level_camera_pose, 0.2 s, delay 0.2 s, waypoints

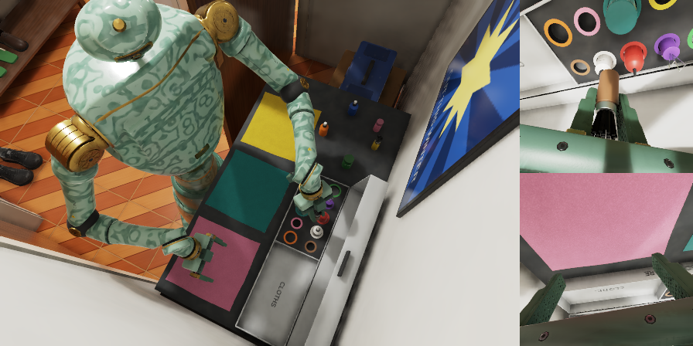R -198 1207 161, 44 88 -16, 33 1 94, 110. L 134 1150 299, 20 92 -34, 85 1 53, 25. Base. Camera 1299, -4 93 36, 100 5 0
R450802290544588484533501594110 L533787325520592466585501553025 B500500500

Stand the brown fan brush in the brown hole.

L530790305520592465587500550021
